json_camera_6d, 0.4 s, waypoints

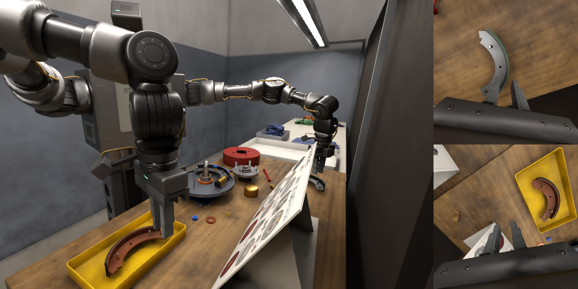R -101 152 382, -2 96 27, -68 -21 70, 22. L 452 117 916, -2 96 27, 92 -9 37, 24. Base. Camera 425, 2 -96 -27
{"right": {"position": [-0.101, 0.152, 0.382], "rotation": [-0.734, 0.173, -0.656, -0.679, -0.213, 0.703], "gripper": 0.022}, "left": {"position": [0.452, 0.117, 0.916], "rotation": [-0.380, -0.258, 0.888, 0.925, -0.085, 0.371], "gripper": 0.024}, "base": [0.000, 0.000, 0.000]}

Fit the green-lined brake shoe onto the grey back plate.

{"right": {"position": [-0.100, 0.152, 0.382], "rotation": [-0.734, 0.173, -0.656, -0.679, -0.214, 0.703], "gripper": 0.022}, "left": {"position": [0.455, 0.149, 0.927], "rotation": [-0.372, -0.259, 0.891, 0.928, -0.083, 0.363], "gripper": 0.024}, "base": [0.000, 0.000, 0.000]}
